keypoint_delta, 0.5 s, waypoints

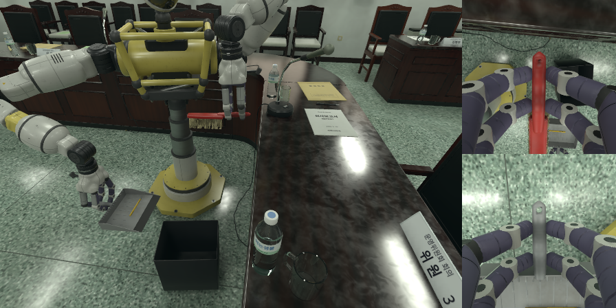R -678 960 865, -6 100 1, 15 -1 99, 15, tips 30 -20 234, 29 22 234, -29 22 234, -29 -20 234. L 24 477 959, 8 100 0, -7 0 -100, 15, tips 30 20 234, 29 -21 234, -29 -21 234, -29 20 234. Camera 1359, 0 59 81, 100 -1 0

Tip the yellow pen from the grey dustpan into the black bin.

R563488413497499515495500485t500517493i500472488m500472488r500526488 L501499500499500515496501485t500481491i500527488m500527488r500474488
